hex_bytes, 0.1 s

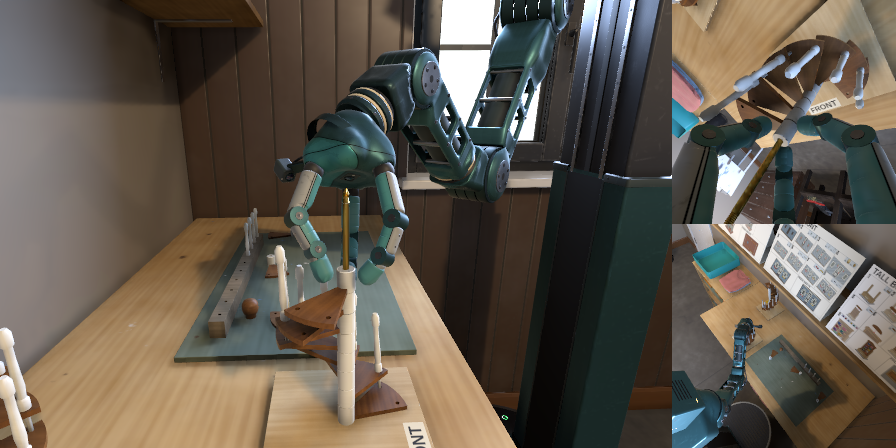R 9 148 346, -4 86 -51, 90 26 36, 29, tips 0 -23 152, 20 12 152, -19 11 153. Base. Camera 337, 0 28 96, 100 1 0

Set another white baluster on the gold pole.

800800800800800800CA2800800800800800800800800800800800800
